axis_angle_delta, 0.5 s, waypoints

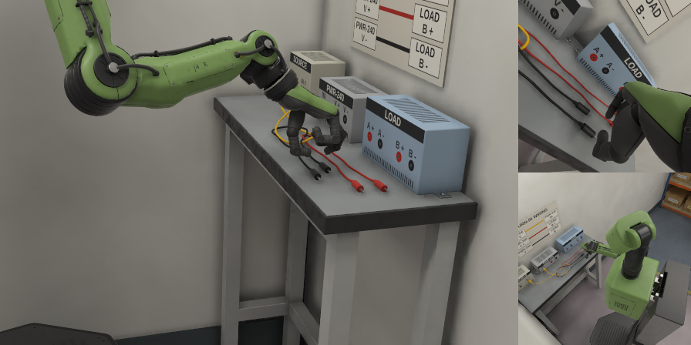R 466 -401 40, -2 -27 -96, 94 -33 7, 13, tips 18 27 106, 17 67 107, 7 43 74, -10 41 66. Base. Camera -295 -1323 460, 53 77 -36, 83 -55 4

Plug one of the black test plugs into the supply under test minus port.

position: 0.1 0.2 -4.3; rotation: 0.79 0.41 0.45 2.1; gripper: 1.5; thumb: -0.1 -0.2 0.0; index: 0.0 0.2 0.0; middle: 0.0 -0.1 0.0; ring: 0.0 0.0 0.0
base: 0.0 0.0 0.0
